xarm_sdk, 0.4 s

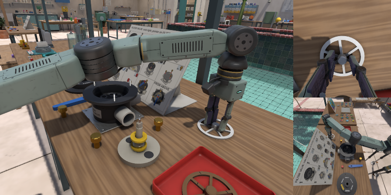R 855 -252 26, -1 0 -100, -18 -98 0, 34. Camera 395 -466 331, 56 69 -45, 79 -62 3
arm.set_servo_cartesian([854.8, -252.0, 26.3, 180.0, 0.3, -10.3])
arm.set_gripper_position(238)

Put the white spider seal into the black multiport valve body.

arm.set_servo_cartesian([853.8, -252.8, 25.0, 180.0, 0.3, -9.9])
arm.set_gripper_position(122)
